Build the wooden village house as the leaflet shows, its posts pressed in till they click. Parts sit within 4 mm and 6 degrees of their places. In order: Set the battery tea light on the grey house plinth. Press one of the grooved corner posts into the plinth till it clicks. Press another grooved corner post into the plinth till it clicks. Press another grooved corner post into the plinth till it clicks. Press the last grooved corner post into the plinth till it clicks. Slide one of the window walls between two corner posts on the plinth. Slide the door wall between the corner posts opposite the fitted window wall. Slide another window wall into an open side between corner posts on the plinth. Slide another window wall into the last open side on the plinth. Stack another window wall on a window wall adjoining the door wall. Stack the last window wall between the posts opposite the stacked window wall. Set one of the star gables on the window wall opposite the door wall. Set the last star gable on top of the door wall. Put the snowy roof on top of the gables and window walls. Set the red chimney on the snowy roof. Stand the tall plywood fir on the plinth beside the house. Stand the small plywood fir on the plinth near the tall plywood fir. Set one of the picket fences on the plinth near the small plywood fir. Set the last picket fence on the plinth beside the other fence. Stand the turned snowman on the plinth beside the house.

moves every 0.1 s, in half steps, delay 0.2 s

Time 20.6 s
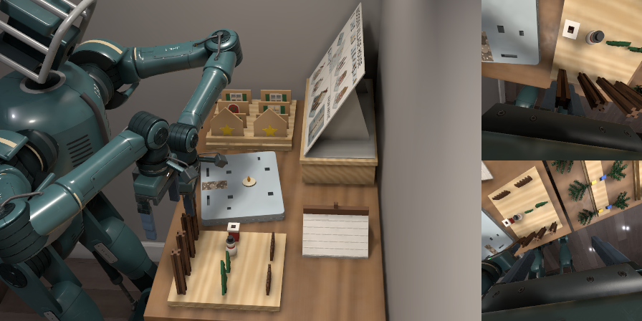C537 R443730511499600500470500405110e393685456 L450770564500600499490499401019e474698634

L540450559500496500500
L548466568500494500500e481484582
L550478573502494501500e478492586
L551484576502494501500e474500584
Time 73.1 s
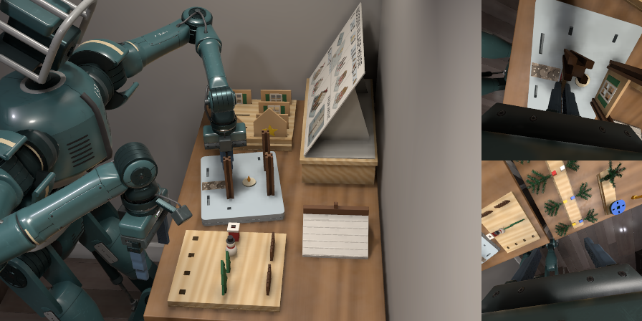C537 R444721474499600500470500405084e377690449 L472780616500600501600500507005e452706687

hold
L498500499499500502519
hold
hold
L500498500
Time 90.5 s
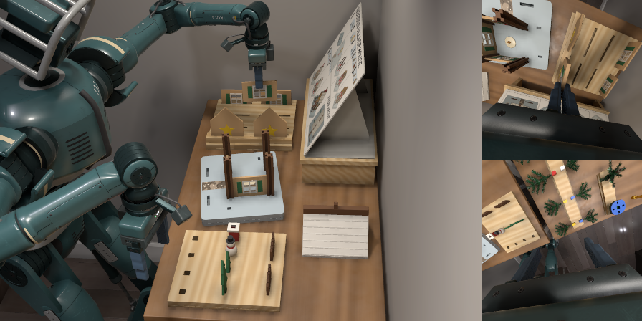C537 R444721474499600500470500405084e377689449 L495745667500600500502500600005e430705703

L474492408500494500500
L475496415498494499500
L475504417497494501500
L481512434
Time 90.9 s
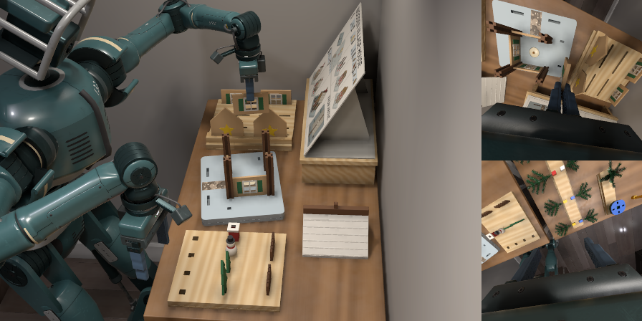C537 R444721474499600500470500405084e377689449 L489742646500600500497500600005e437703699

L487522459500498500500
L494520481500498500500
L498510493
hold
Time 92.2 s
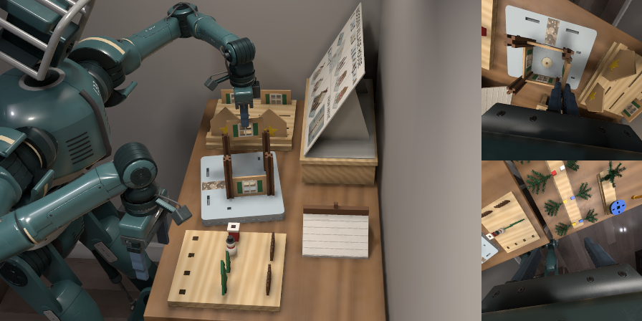C537 R444721474499600500470500405084e377689449 L484755631500600499493501600005e443706695

L500574500
L500570500e506512494
L499556497e506508496
L499540497e506504496
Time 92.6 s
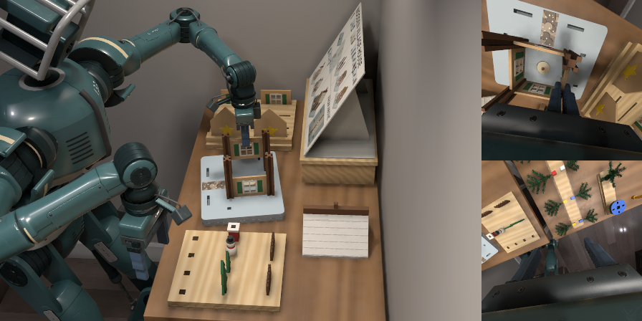C537 R444721474499600500470500405084e377689449 L484772631500600499493501600005e443710694

L498522499e503502497
Le501502498
hold
hold
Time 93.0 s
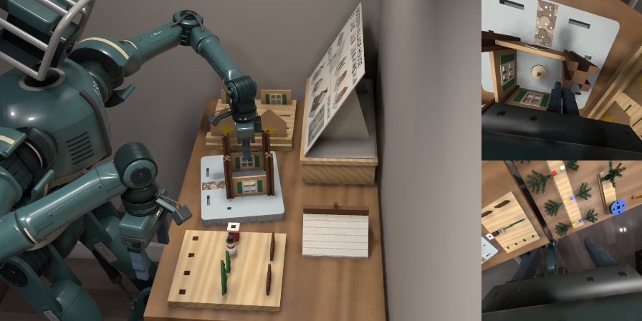C537 R444721474499600500470500405084e377689449 L484781631500600499493501600005e444711693

L498502499499500502519
hold
L500500500
hold
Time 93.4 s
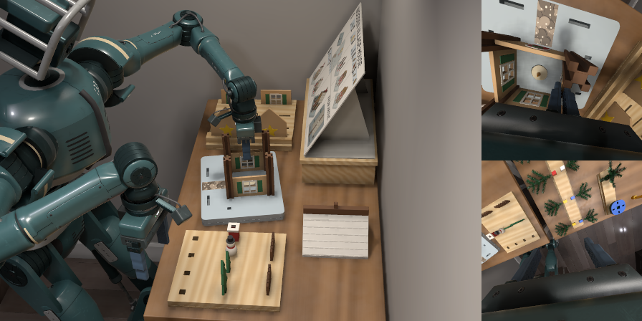C537 R444721474499600500470500405084e377689449 L484781631499600499493501600008e444711693

L502494501
L501472503
L498446510
L496428535500502500500
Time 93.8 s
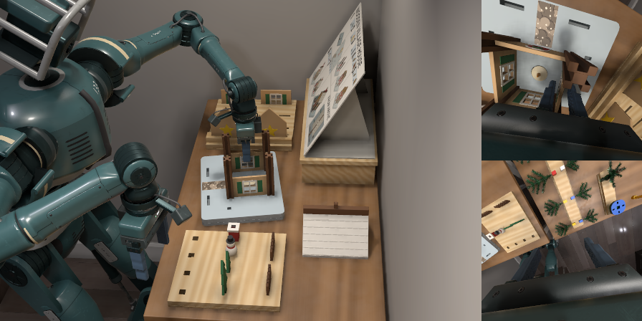C537 R444721474499600500470500405084e377689449 L484781631499600499493501600024e444711693

L495428562500504500500
L492444582500504500500
L491464595500506500500
L491478603502506501500
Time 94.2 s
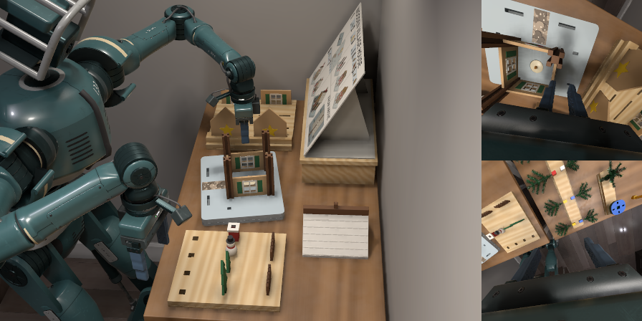C537 R444721474499600500470500405084e377689449 L484769636499600499494501600024e437708698

L489488609502506501500
L489496607500506500500
L489500607500504500500
L489504607502506501500e441502515
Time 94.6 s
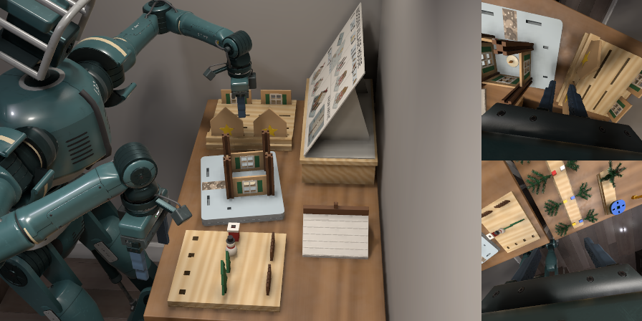C537 R444721474499600500470500405084e377689449 L481761660500600499499501600024e421706706

L489508607502506501500e447504511
L489512607502506501500e454502509
L490514605501506498500e462498505
L491516601501506498500e473498503
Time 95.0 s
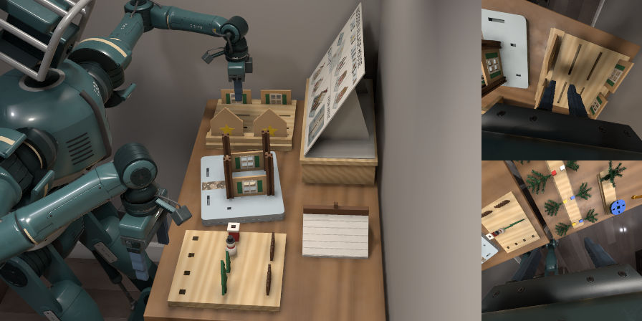C537 R444721474499600500470500405084e377689449 L479762683499600499503501600024e408706709

L490518598502504501500e480500503
L490524594502504501500e490502503
L491528590500506500500e494502500
L491538578e499500502
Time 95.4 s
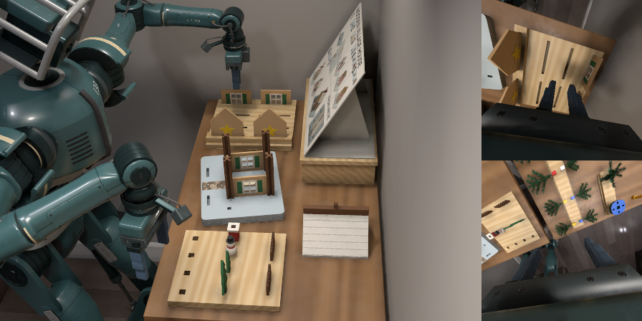C537 R444721474499600500470500405084e377689449 L477765703500600499506501600024e402706710

L493546561502504501500e506500502
L497544537e508500501
L498538516e508500501
L499522504e502500501
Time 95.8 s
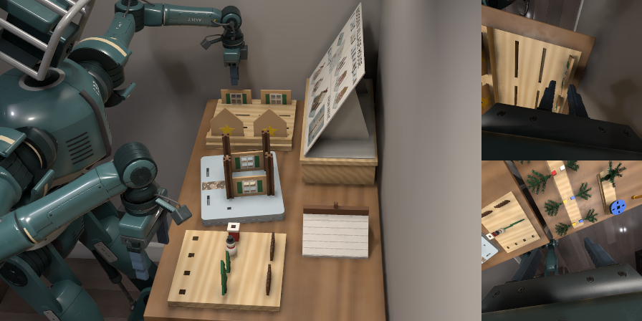C537 R444721474499600500470500405084e377689449 L475774722500600499510501600024e402706710

Le502500501
hold
hold
L503514497
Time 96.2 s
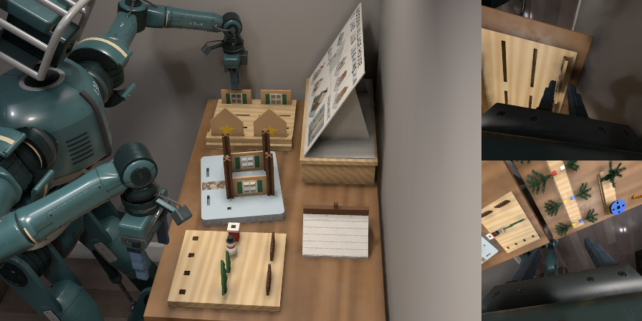C537 R444721474499600500470500405084e377689449 L475779724500600500510500599024e403706710

L504530495499500497500
L503532497
L500524500
L500512500
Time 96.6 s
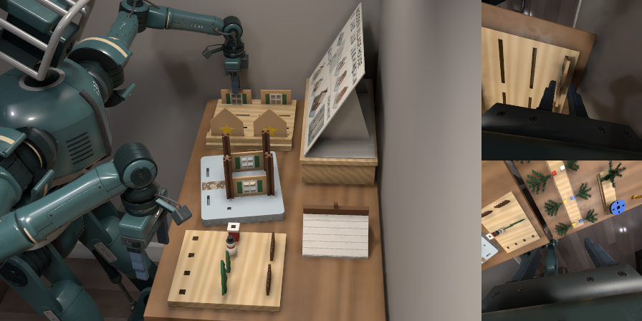C537 R444721474499600500470500405084e377689449 L476783724500600499510501599024e404706710

hold
hold
L500500500500500500476
hold
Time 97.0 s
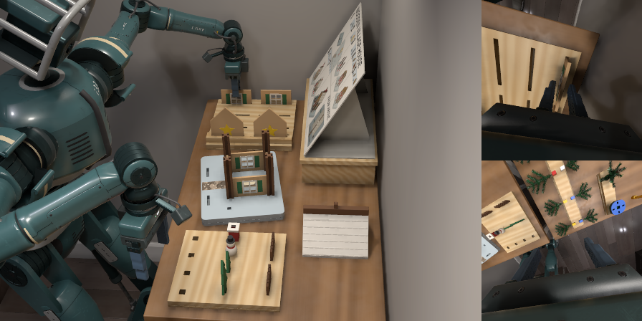C537 R444721474499600500470500405084e377689449 L476785724501600499510501599024e405707710

hold
hold
hold
hold
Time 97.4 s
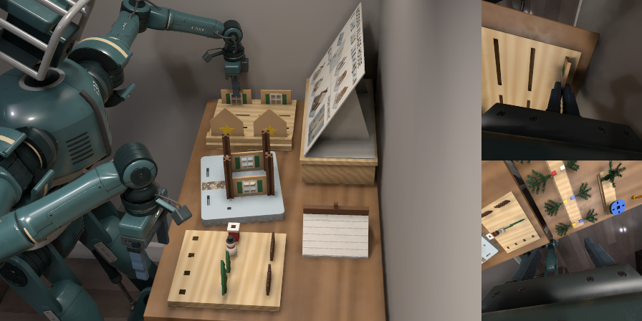C537 R444721474499600500470500405084e377689449 L476785724501600499510501599005e405707710

L500496500
L500472500
L501444498
L500418487e480500503
L504404472e482504502
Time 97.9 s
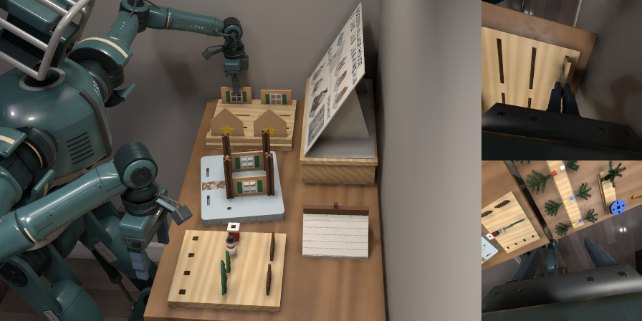C537 R444721474499600500470500405084e377689449 L476781724501600499510501599005e404706710

L506408453502498501500e493504502
L507418434502496501500
L508434420499496502500
L508444407497496501500
